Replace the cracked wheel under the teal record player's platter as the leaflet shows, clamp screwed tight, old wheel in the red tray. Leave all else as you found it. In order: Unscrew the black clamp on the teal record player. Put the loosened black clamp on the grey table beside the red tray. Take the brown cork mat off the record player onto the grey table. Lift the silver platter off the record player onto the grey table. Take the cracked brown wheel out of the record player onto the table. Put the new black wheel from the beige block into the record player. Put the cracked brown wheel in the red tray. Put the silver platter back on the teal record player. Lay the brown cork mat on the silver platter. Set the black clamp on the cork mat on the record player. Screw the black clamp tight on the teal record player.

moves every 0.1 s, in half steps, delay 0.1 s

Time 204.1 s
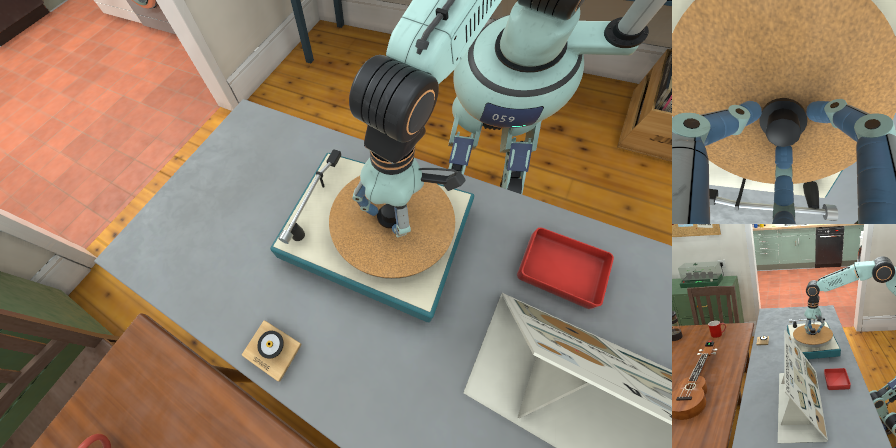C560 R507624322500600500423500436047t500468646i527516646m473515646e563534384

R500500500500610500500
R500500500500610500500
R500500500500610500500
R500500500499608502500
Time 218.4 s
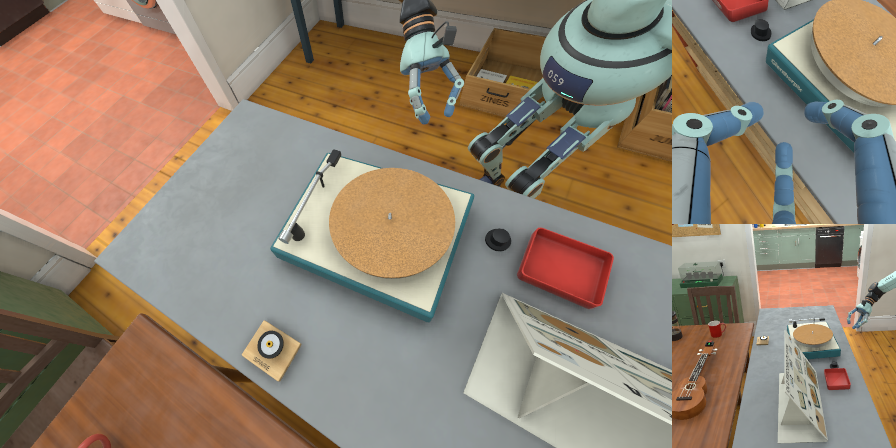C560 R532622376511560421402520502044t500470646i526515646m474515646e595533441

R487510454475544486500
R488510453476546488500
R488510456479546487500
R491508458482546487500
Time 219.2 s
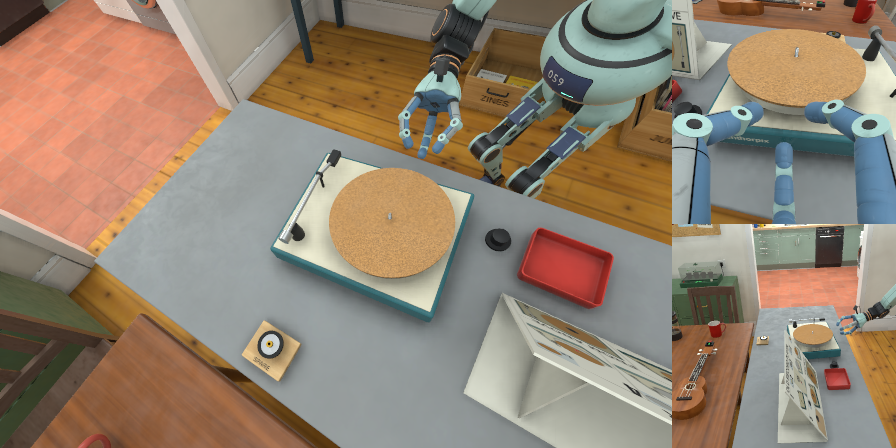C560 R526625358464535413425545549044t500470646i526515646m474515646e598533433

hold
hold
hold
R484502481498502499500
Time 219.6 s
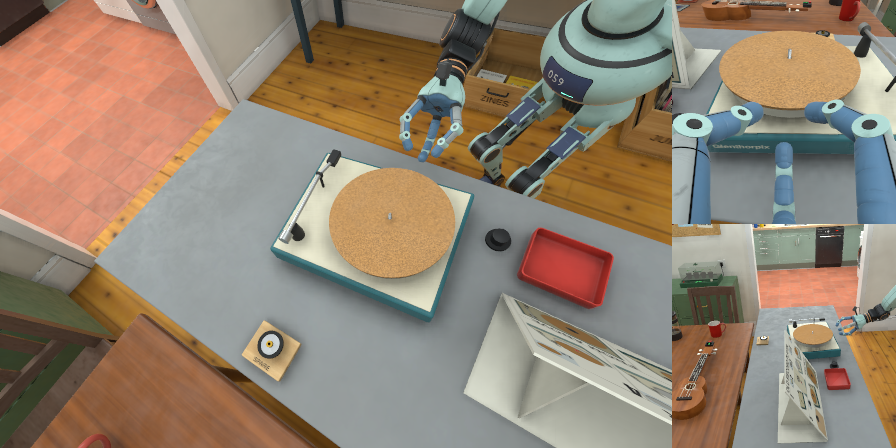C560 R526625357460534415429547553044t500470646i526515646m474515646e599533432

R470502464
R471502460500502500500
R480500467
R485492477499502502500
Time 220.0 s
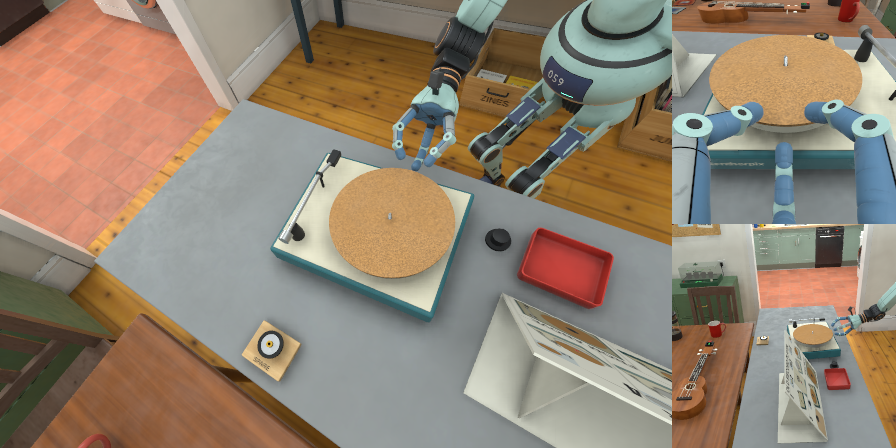C560 R521626351459534416430547553044t500470646i526515646m474515646e597536429

R490488484
R497482492497500503500
R500478497496500502500
R498478496495500503500
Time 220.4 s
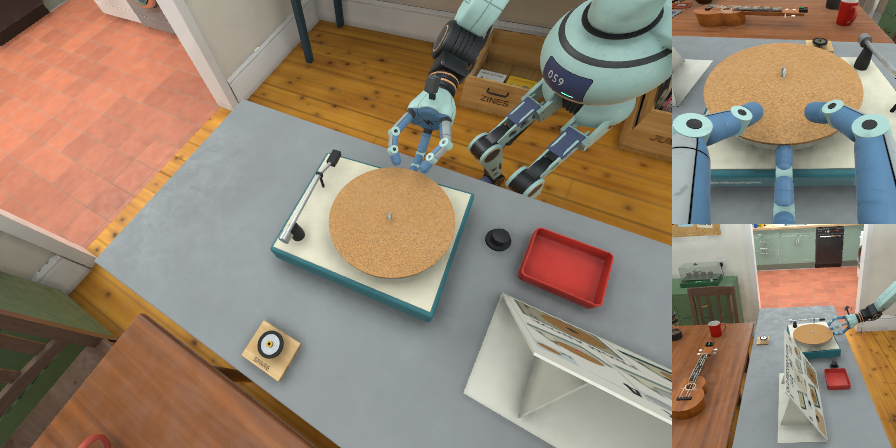C560 R519623348458533416430547553045t500470646i526515646m472516647e597536428

R497480495493500505500
R493482489490500505500m505497499
R492486485488500505500m509495498
R492490482486500507500m512493498
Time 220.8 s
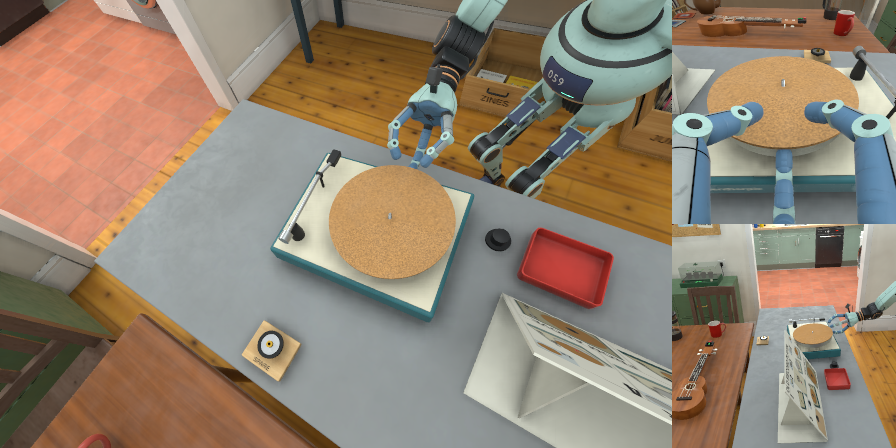C560 R519620348457529415429548552050t500470646i526515646m465520647e597536428

R493494481488498508500m516490498
R491494477485498508500m519488498
R490494478485500508500m521487497
R493494481m523486496
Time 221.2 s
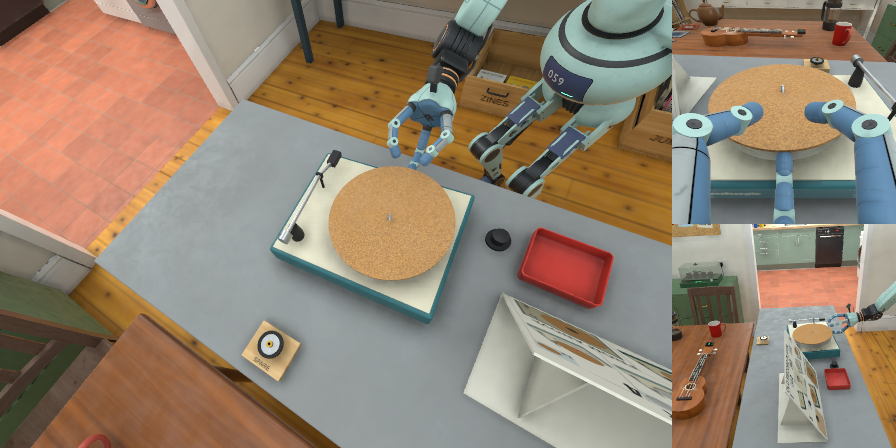C560 R518619347457523413428549549053t500470646i526515646m463522647e596537428

R494492482490500505500m525485495
Rm526484494
Rm527483493
Rm528482492
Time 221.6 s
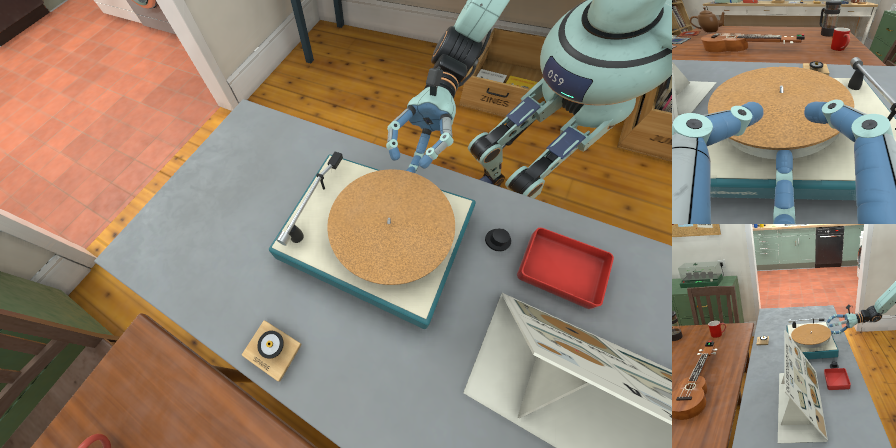C560 R518619346456521413428549548051t500470646i526515646m465521648e595538427

Rm530482490
Rm531481489
Rm520488492
Rm491505503
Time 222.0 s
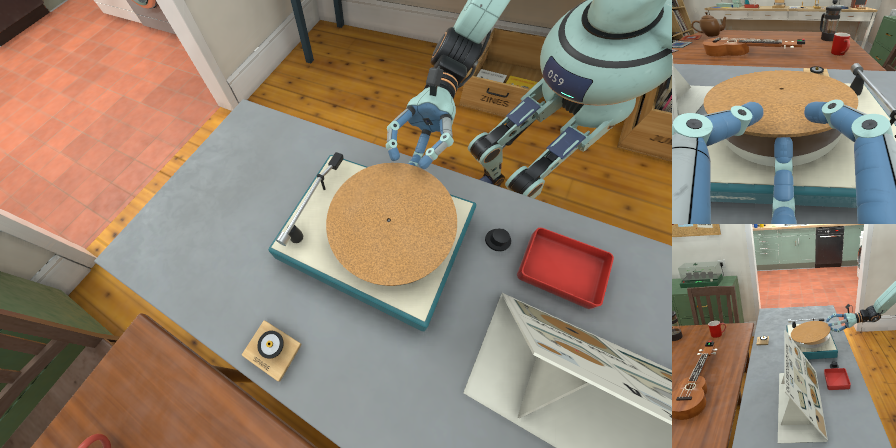C560 R518618344456519412427549547032t500470646i526515646m489506642e595539426

Rm482511506
Rm483511506
hold
Rm495503501
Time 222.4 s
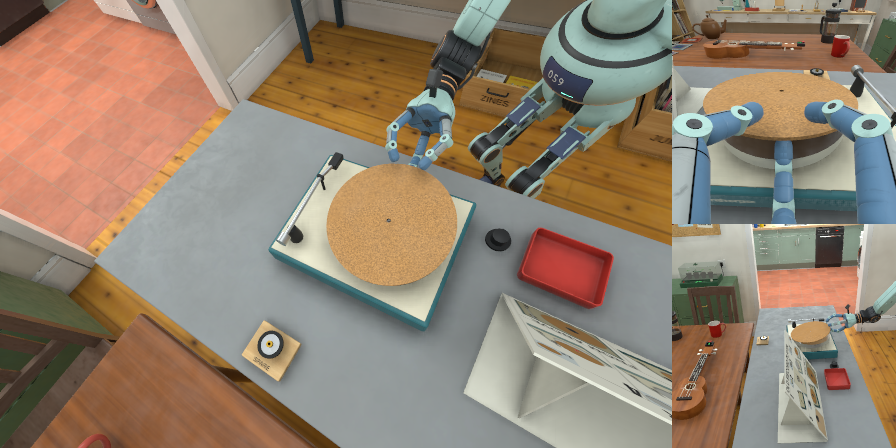C560 R518618344456518412427549547040t500470646i526515646m478512645e595539426

hold
Rt500504500i497498500m504498500
R500502500m504498500
R500504500t500504500i496498500
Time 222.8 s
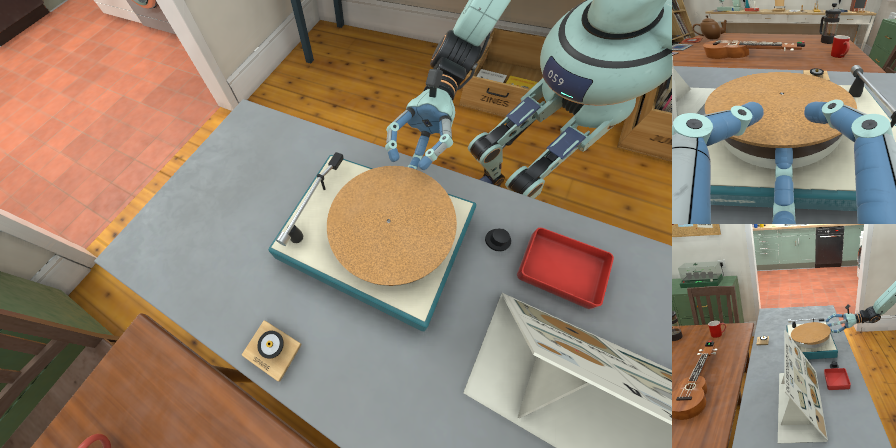C560 R517618344456517412427549547043t500471646i525515646m474515646e595539426

R500504500t500504500i496498500m504498500
R500504500t500504500m504498500
R500504500t500504500i496498500m504498500
R500504500t500504500i496498500m504497500
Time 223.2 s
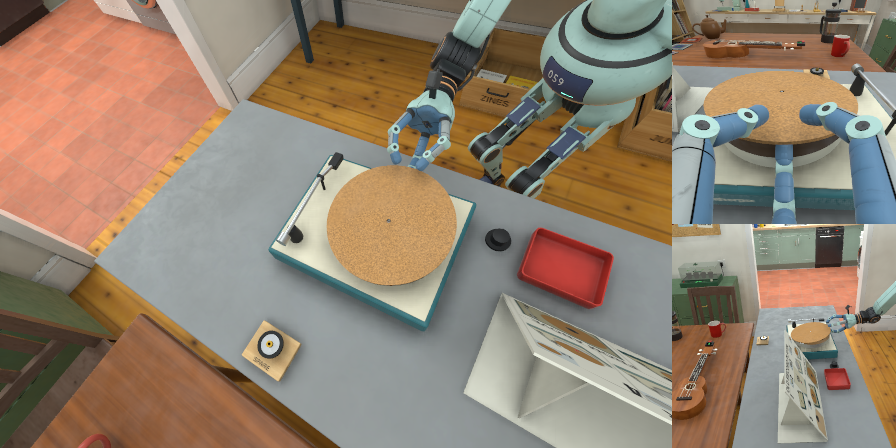C560 R518619344456517412427549547032t500476646i521512646m479513646e594540426

R500504500t500504500i496498500m504497500
R500504500t500504500i496498500m504497500
R500504500t500504500i496498500m504497500
R500504500t500504500i496498500m505498500
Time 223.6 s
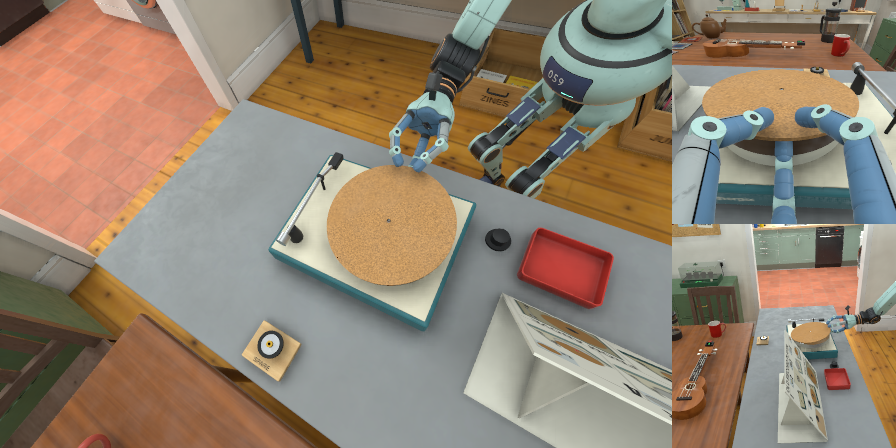C560 R518620344456517412427549547022t500481646i517510646m483510647e594541426

R500504500t500504500i496497500m505498500
Rt500504500i496497500m505497499
Rt500504500i496497500m505497499
Rt500504500i496498500m505497500
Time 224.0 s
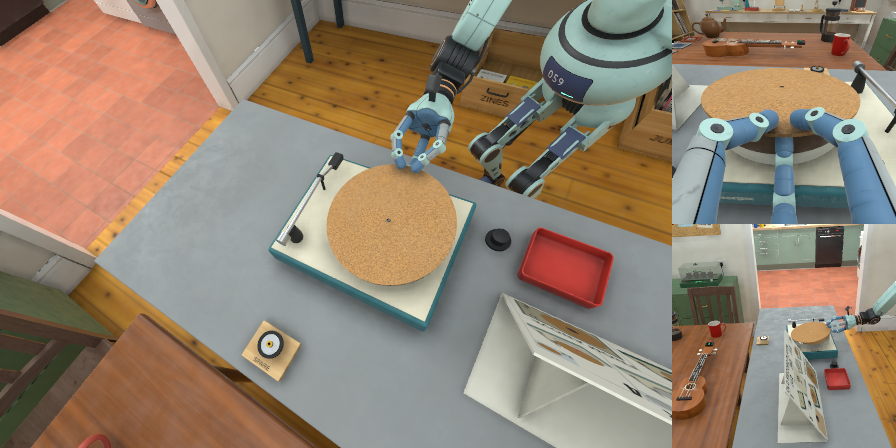C560 R518621344456517412427549547012t500486646i512507646m488507647e594541426

Rt500504500i496498500m500500501
Rt500502500i495498500m499500500
Rt500499500i495497500
Ri495497500
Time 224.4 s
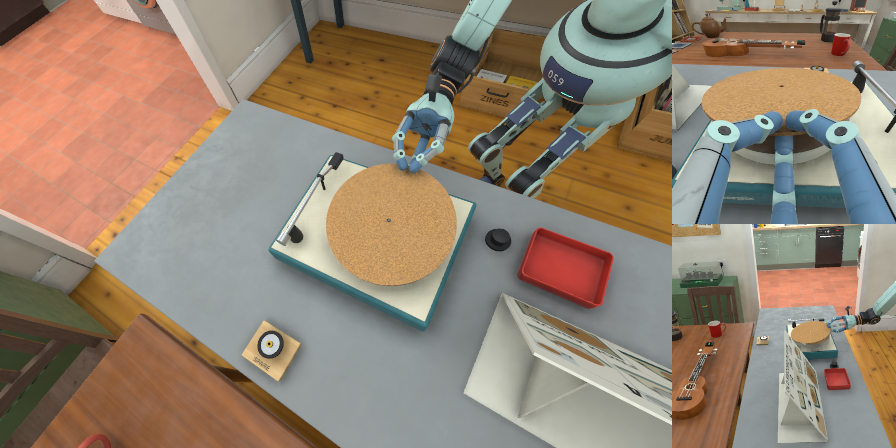C560 R518621345456517412427549547006t500490647i509505647m488507648e594541426

R500498500t500508496i490494493m514493493
R500486500496498502500t500517492i482490486m523488486
R502470501492498503500t500522486i475487477m530484477
R503460508489500507500t500521487
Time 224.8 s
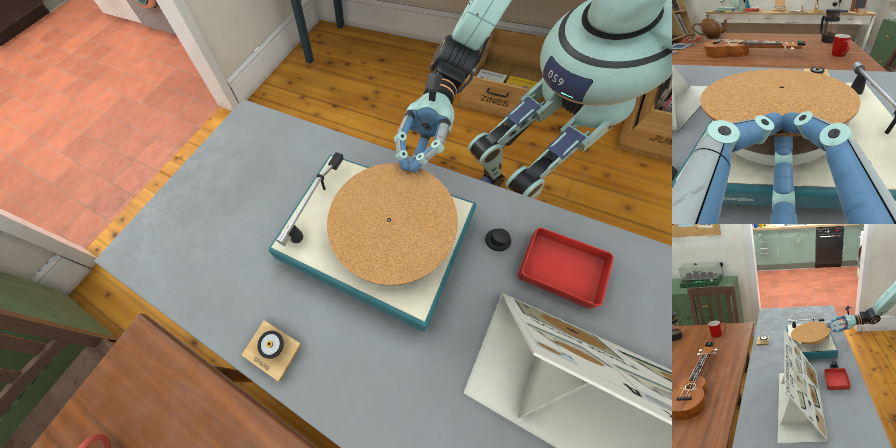C560 R518619344456516412426549546001t500492646i505502646m490505647e594541426

R507458514486500507500t500521486i474486477m529483477
R510466519486500507500
R512476520490500505500t500521486i473486476m529483476
R507486514495500503500t500522486i473485476
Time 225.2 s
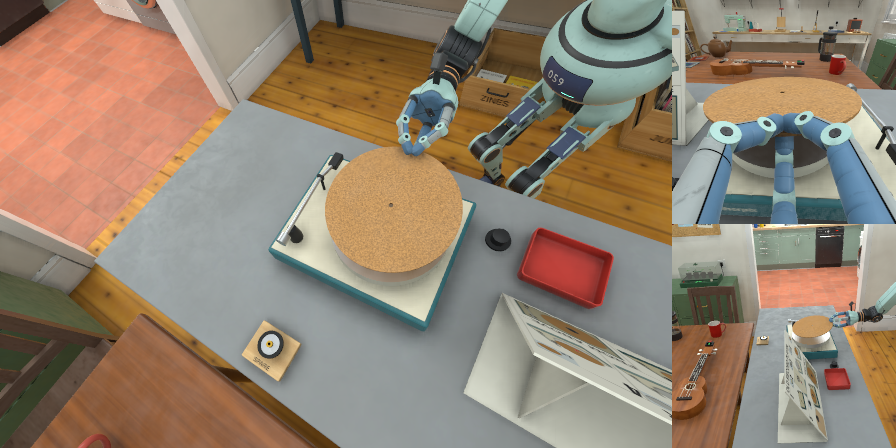C560 R519611347456507411424550541000t500493645i505502646m491505646e595538428

Rt500522485i472485475m530482475
Ri472485474m531482474
Rt500523485
R499500502
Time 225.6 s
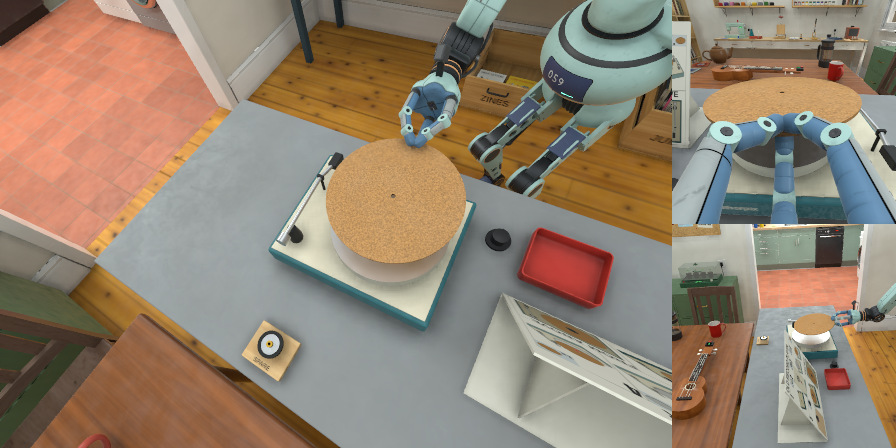C560 R520609349456504411423550540000t500493645i505502645m491505646e596537429

R489500516497500500500
R476500535
R462500554499502502500
R454500566499504502500
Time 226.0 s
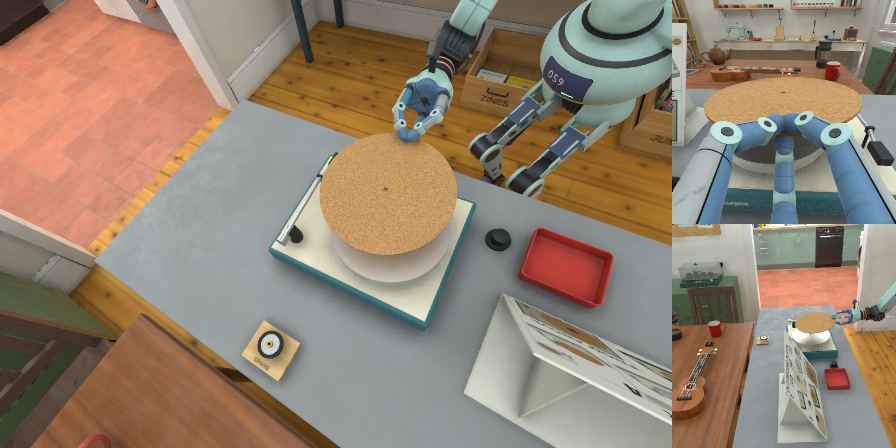C560 R516609354455503411423550540000t500493645i505502646m491506646e594538430

R450502573
R445502579497502500500
R445502579496504502500
R445500579
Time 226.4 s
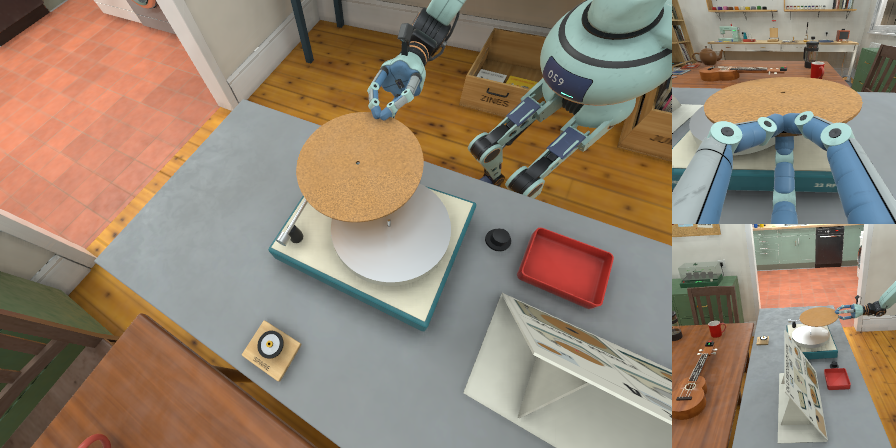C560 R505610370454502411424550541000t500493645i505502646m491506646e589540437

R445502579499504502500
R445500579
R446502578499502502500
R445502579496504502500
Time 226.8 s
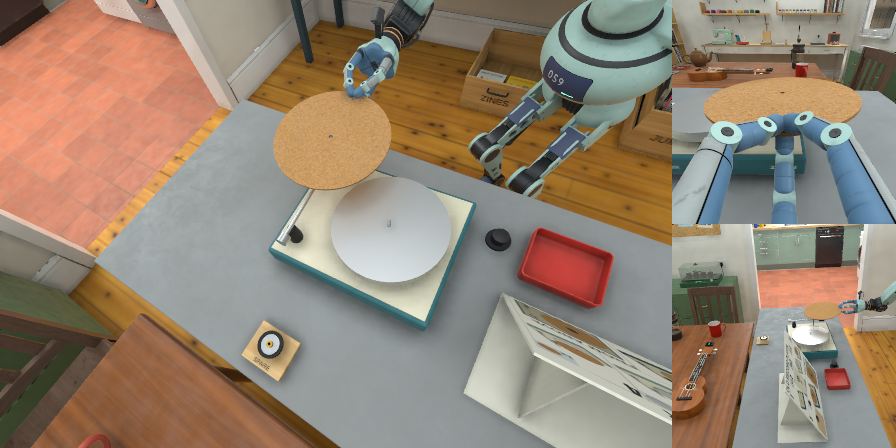C560 R493610388452500412424550542000t500493645i505502646m491506646e584545445

R445502577
R445500577499504502500
R446500578499504502500
R446502578
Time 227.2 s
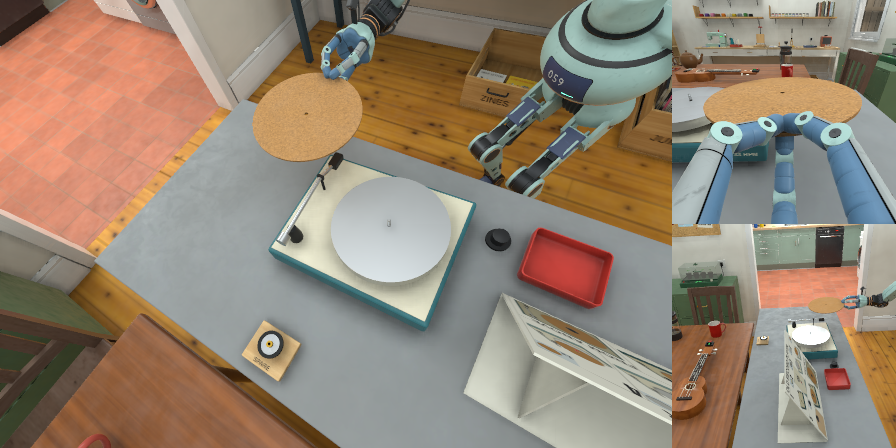C560 R481610405450499413425550543000t500493645i505502645m491506646e578552454

R448512576497504500500
R449526572496504502500
R459548557
R472572539499502502500
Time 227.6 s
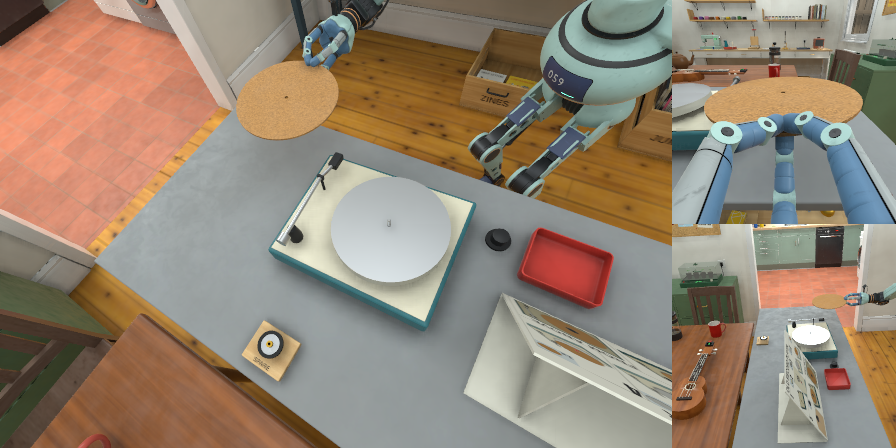C560 R469614421449497414425550543000t500493645i505502645m491506646e572562463

R485588521
R495594509
R499592502
R500592500
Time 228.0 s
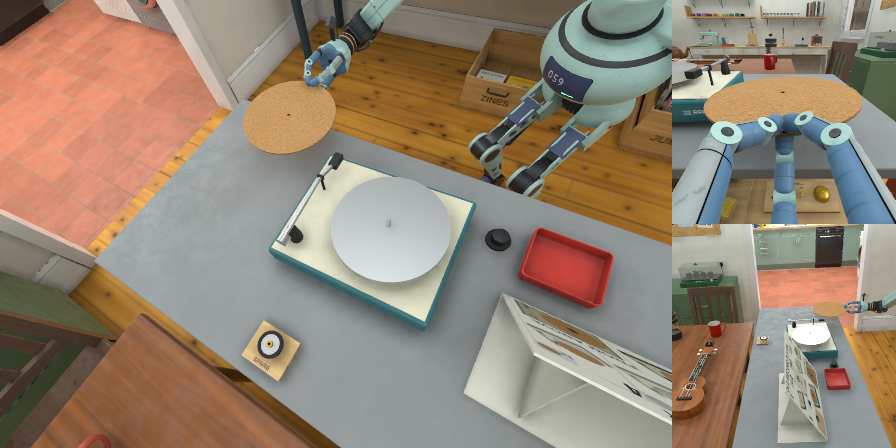C560 R467633425448496415425550543000t500493645i505502645m491506646e567579467

R500584500
R500566500
R500550500
R500538500
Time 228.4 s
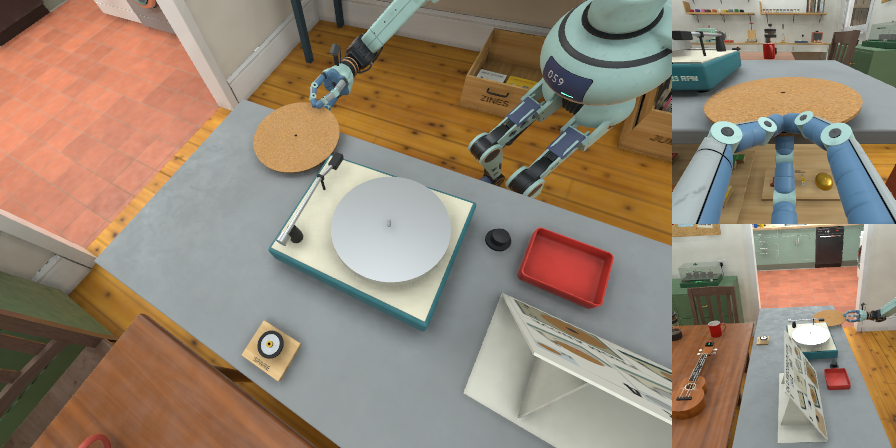C560 R467650425448496415425550543000t500493645i505502645m491506646e565594468

R500520500
hold
hold
hold
Rt500516490i477488482m526484481
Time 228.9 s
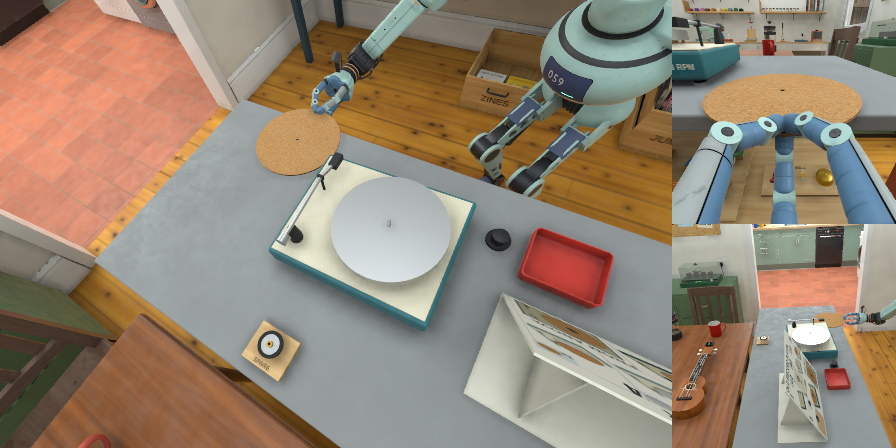C560 R467653425448496415425550544000t500493645i505502645m491506646e565599468

Rt500495502i498500499m505497498
Rt500447506i540524507m463521506
Rt500410491i580547492m424544491
Rt500415482i579547486m424544486
Rt500449478i556533476
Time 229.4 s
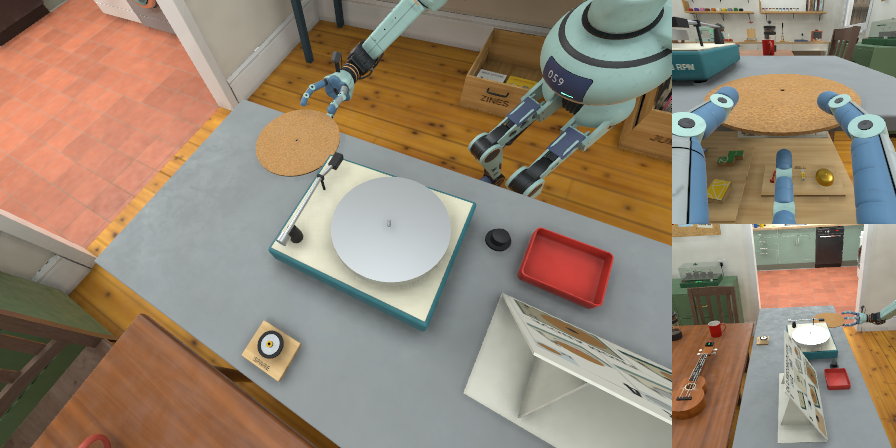C560 R467653425448496415425550544120t500426648i556532652m443533651e565599468

Rt500478485i525515482m477513484
Ri511507490m488507489
Rt500492493
hold
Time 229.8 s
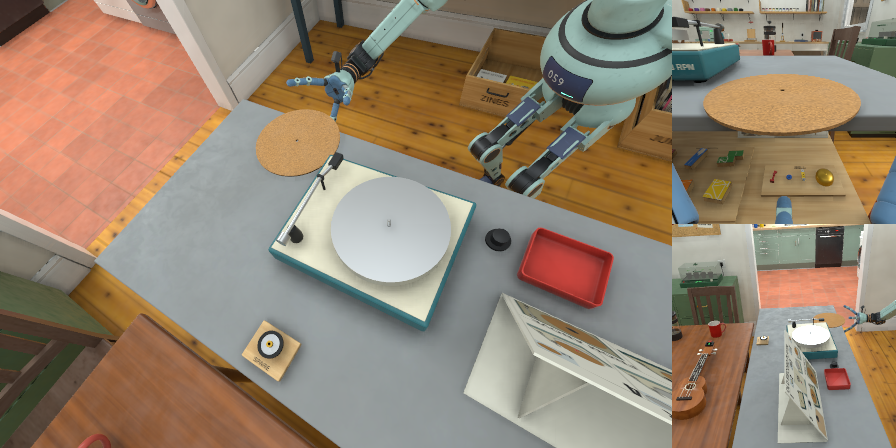C560 R467653425448496415425550544142t500393631i594555630m407554631e565599468

Rt500499498i501500499
hold
R506496508t500511509i490494507m510494508
R522486524500500497500t500512510i489493508m511493508
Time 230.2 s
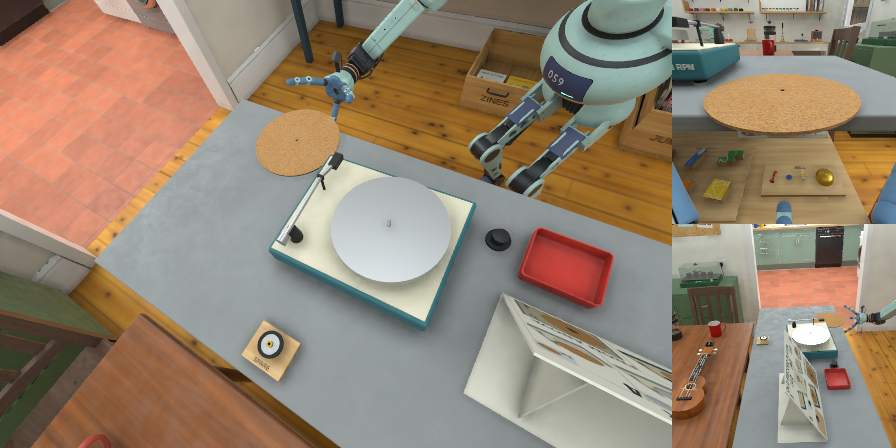C560 R467653425448496415425550544142t500391627i595555629m405555629e565599468

R536468520497500492500t500511509i490494508m510494508
R548446491490500484500i497498502m502499501
R556432459485498477500t500501501i497499502m503498502
R558426442482496474500t500501500m502499501
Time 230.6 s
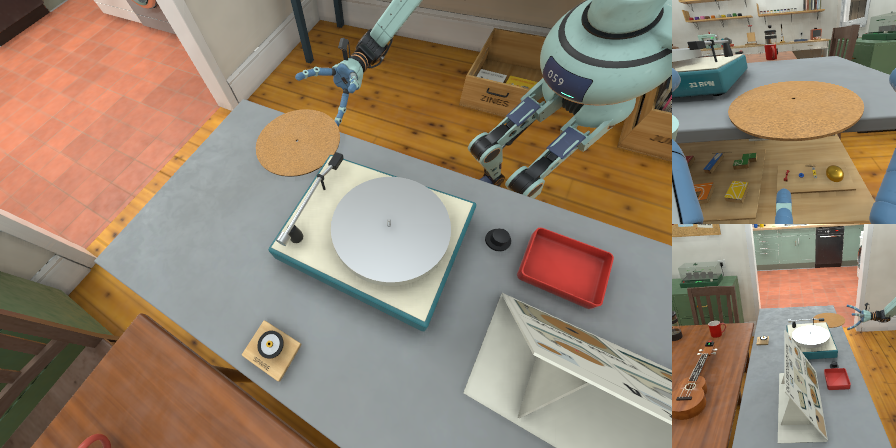C560 R475645426447497415430558541142t500404638i584549637m415549637e566586468

R557430436482496472500
R558438429482498472500
R561446423482498472500
R562456419481498473500
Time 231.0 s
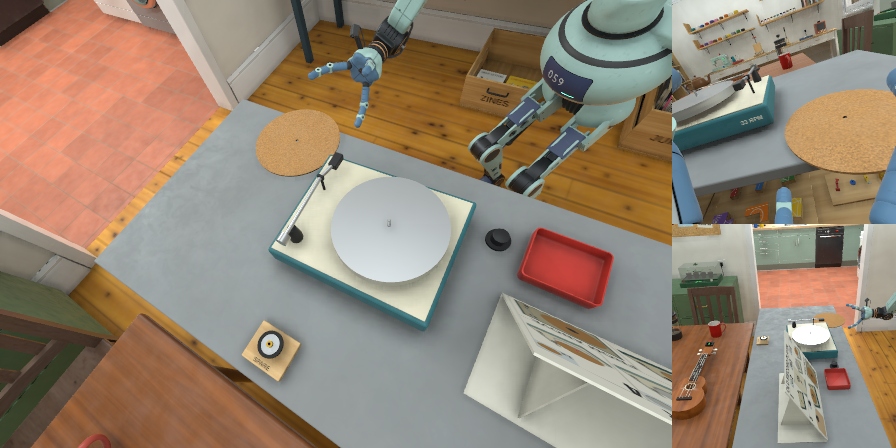C560 R488631412447496415444576532142t500404638i583548638m417548638e571564459

R564466416482498474500
R564476413482498474500
R563482411481498476500
R564486410481498476500
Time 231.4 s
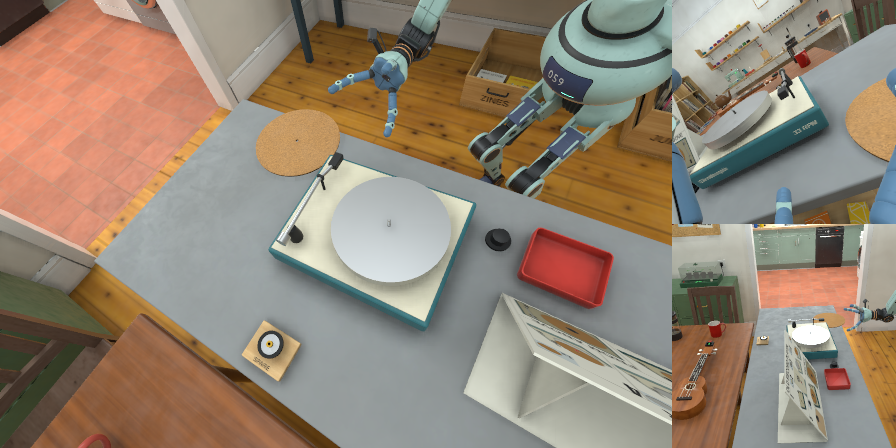C560 R501624394447495416460590520142t500404638i583548638m417548638e578552448

R563488411482498474500
R563488411482498474500
R563488411483498477500
R563488411483498477500
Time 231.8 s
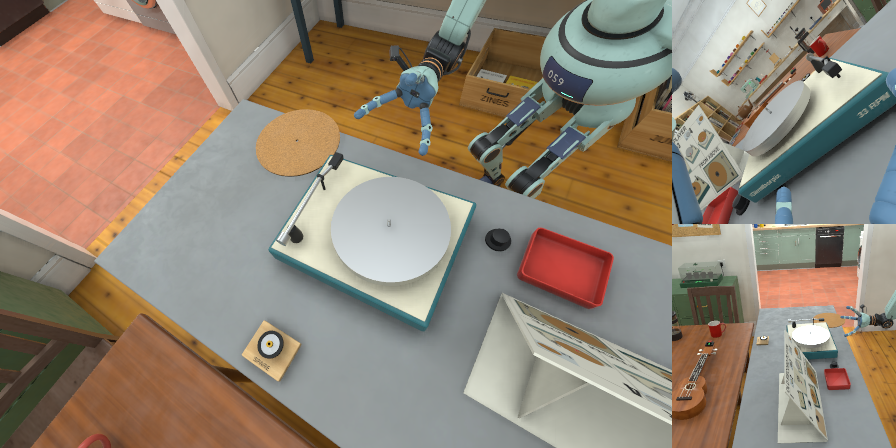C560 R515621374446494416478597507142t500404638i583548638m417548638e585546437

R557490412483498477500
R540492413486500480500
R521498418490500484500
R496502436
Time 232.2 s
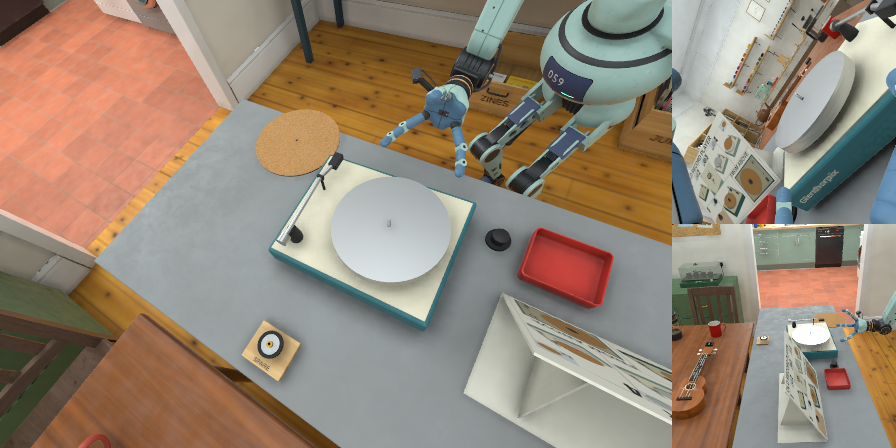C560 R526619355446493416494600496142t500404638i583548638m417548638e591543426

R486506461497500497500
R490504484
R498500496500500500500
hold
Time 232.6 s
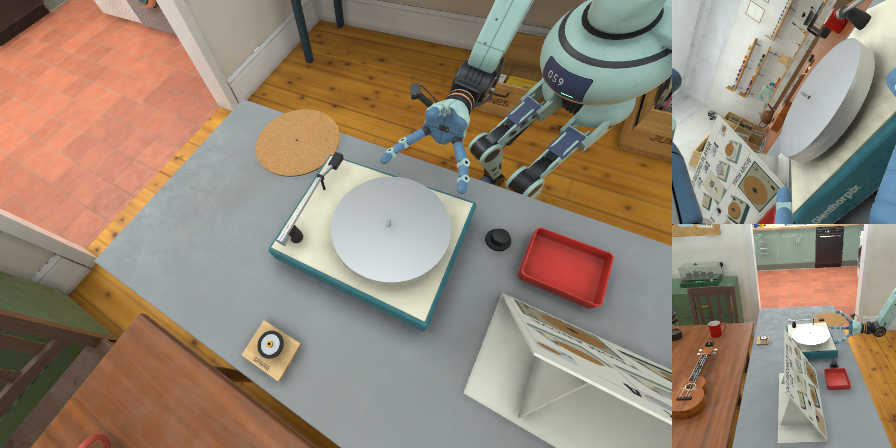C560 R524620348446493416496600494142t500404638i583548638m417548638e592546421

hold
Rt500506505
Rt500512507
Rt500517509
Rt500528511
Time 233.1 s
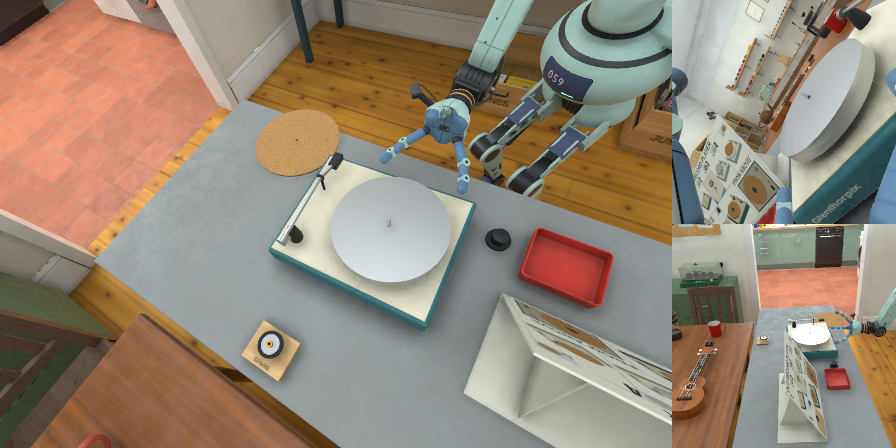C560 R524620348446493416496600494142t500410642i583548638m417548638e592546421

Rt500528509
Rt500529507
Rt500530503
Rt500530501
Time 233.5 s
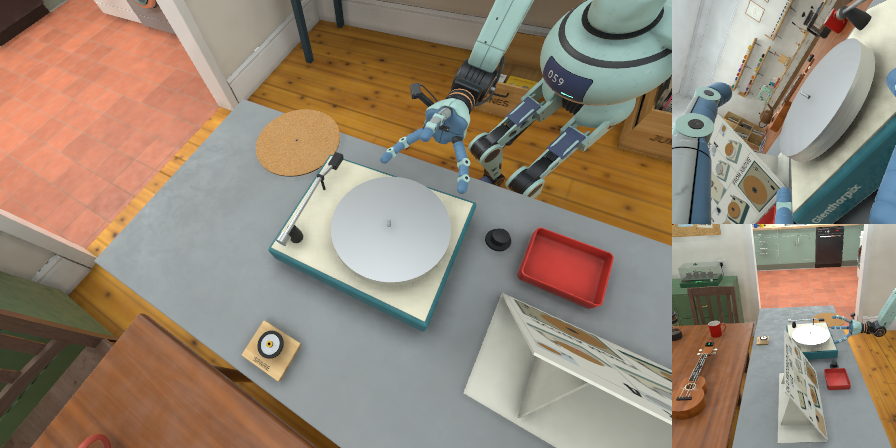C560 R524620348446493416496600494142t500442653i583548638m417548638e592546421

Rt500530498
Rt500522497
Rt500514496
Rt500508497
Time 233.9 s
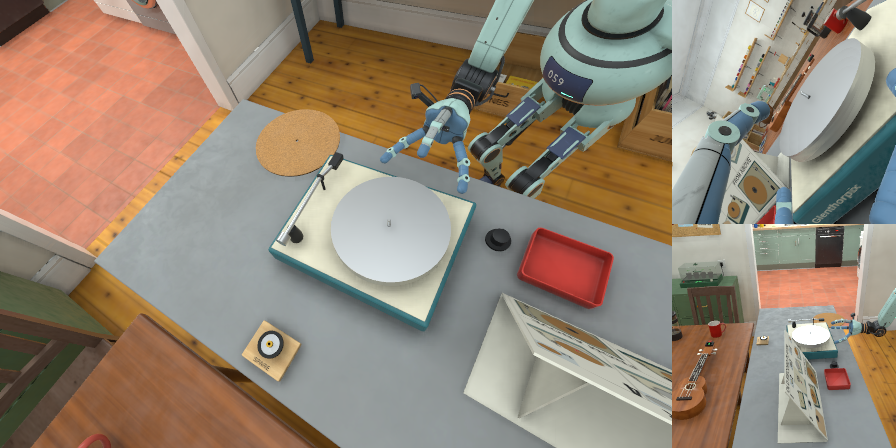C560 R524620348446493416496600494125t500479653i583548638m417548638e592546421

R498502499t500506497
R492510488499500502500t500507496
R485520477496500502500t500506496
R482524472495500503500
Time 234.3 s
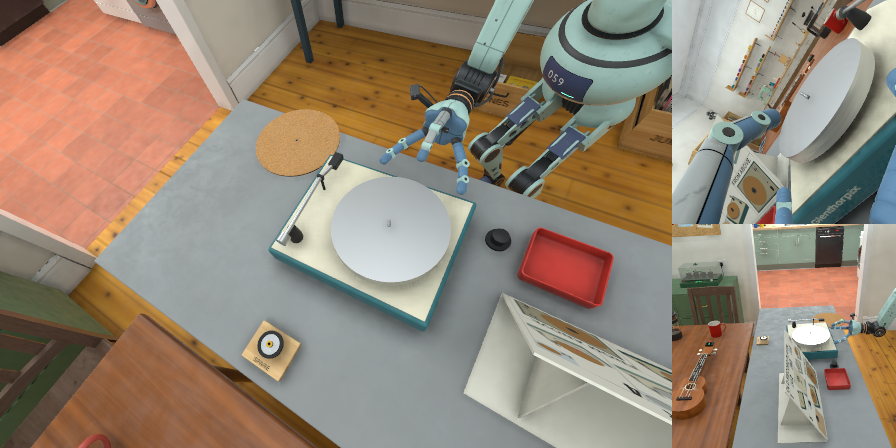C560 R524621347446492416496600494119t500489649i583548638m417548638e591547420

R482524474495500503500t500501499
R484516479
R487506481499500502500
R490500484
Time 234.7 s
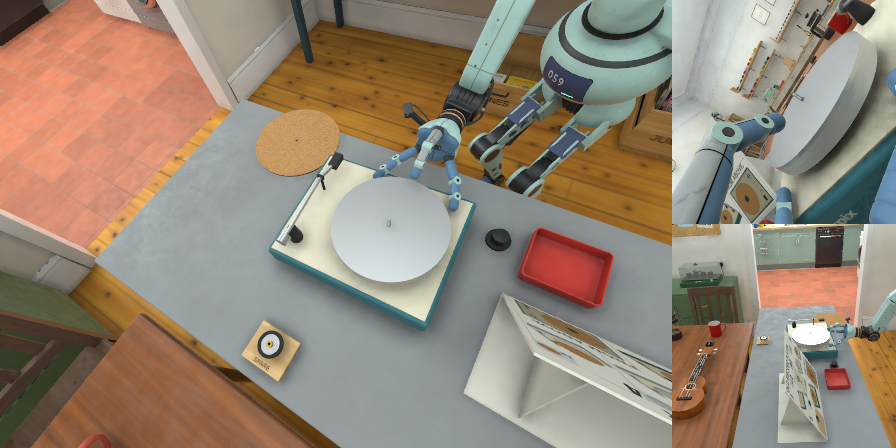C560 R520625341446488417494599490116t500493646i583548638m417548638e588555417

R490502487
R490500487
R492500488
R492500488
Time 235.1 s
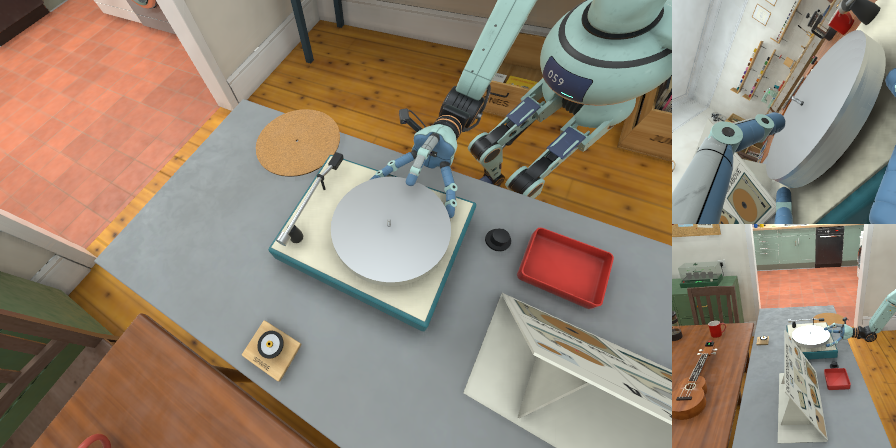C560 R518625338446488417493599490116t500492646i583548638m417548638e588557415

R490500487
R490500484
R490500484
Rm502500501
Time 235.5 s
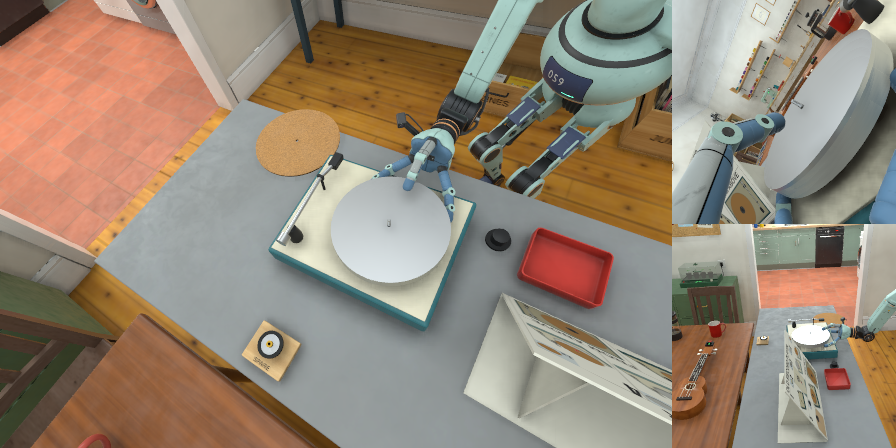C560 R516625335446488417494599490118t500492646i584549637m415548637e588558414

hold
hold
R495500493
R493500489
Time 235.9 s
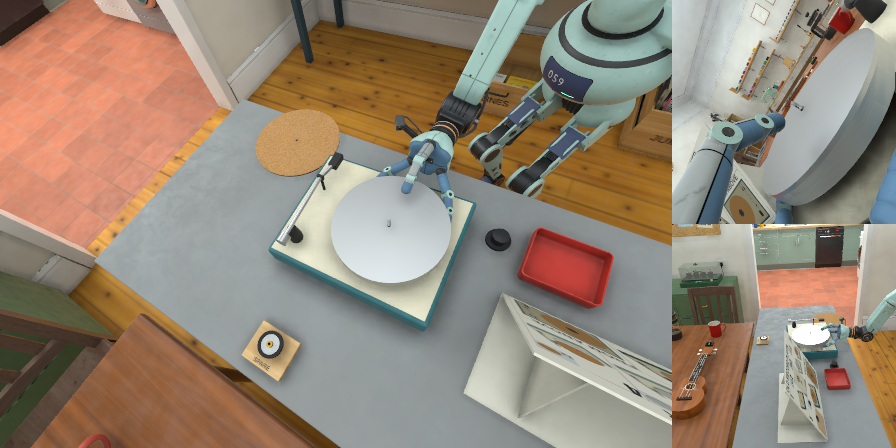C560 R515625334446489417494599490118t500493646i584549637m416548637e588558414

R494502492
R497502495
hold
hold
Rt500519486
